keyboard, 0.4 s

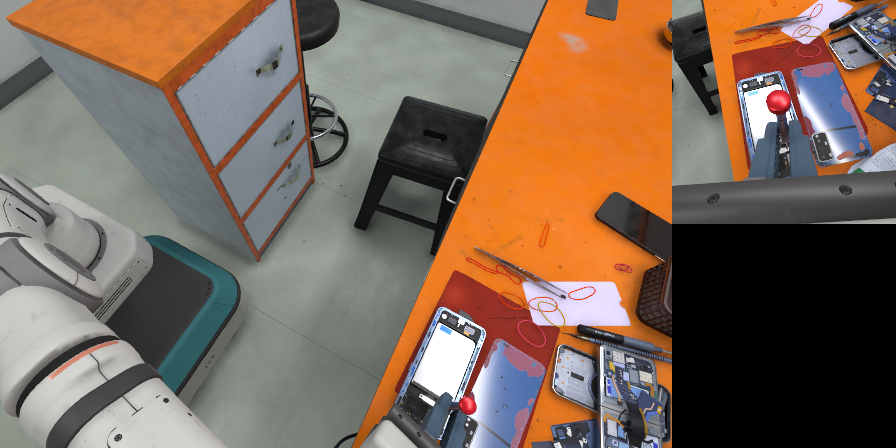R 121 431 -3, 51 66 55, 74 0 -68, 8. Camera 516, -1 88 47, 100 1 0

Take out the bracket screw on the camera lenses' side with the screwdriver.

> r1 x8
